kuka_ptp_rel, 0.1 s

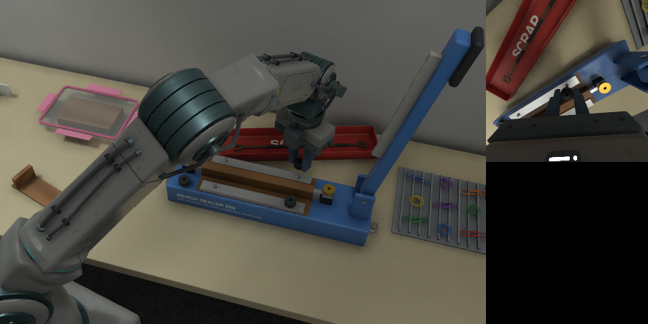R joints 47 43 34 85 -27 60 -170, 586 -246 114, 0 -1 -100, -28 -96 1, 24. Torso joints 497. Base. Camera -138 -466 951, 60 29 -75, 45 -89 2

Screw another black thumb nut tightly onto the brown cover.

PTP_REL {A1 0.91, A2 0.88, A3 1.70, A4 0.10, A5 -1.69, A6 0.06, A7 1.05}
GRIP(0.0)
